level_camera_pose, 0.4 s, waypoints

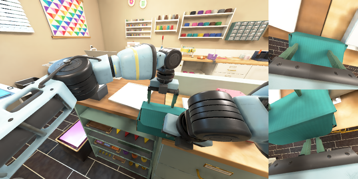R 140 310 201, 1 91 41, 94 14 -31, 18. L 128 274 346, 1 100 -1, 95 -1 -31, 100. Base. Head 18 30. Camera 1238, 0 50 87, 100 0 0
R535577300501591541594514469018 L532568337501600499595499469100 B500500500 E500500

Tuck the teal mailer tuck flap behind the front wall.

R537572305499594535594514468018 L532568337500600499595500468100
